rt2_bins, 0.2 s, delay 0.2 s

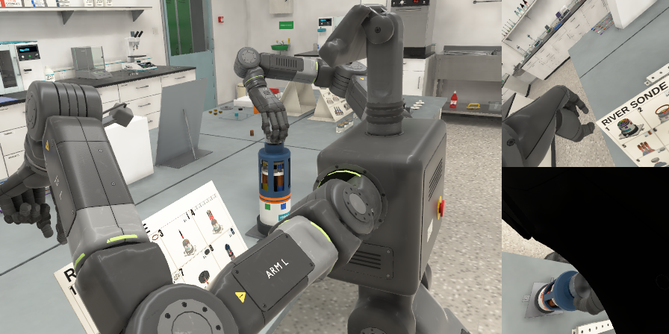R 382 -249 306, 0 0 -100, -90 43 0, 50, tips 15 15 124, 21 80 125, 4 80 125, -12 78 122, -28 80 110. L 383 440 332, 0 0 -100, -100 0 0, 9, tips 15 -30 124, 15 -65 125, 6 -43 74, -10 -40 66, -22 -39 60. Base. Camera -161 747 626, 50 -80 -34, -85 -52 -3

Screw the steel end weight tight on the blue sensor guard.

0 128 128 128 128 128 48 168 128 130 127 128 125 127 128 125 128 128 125 128 128 125 128 128 127 129 128 128 128 230 128 128 128 128 128 128 128 128 128 128 128 128 128 128 128 128 128 128
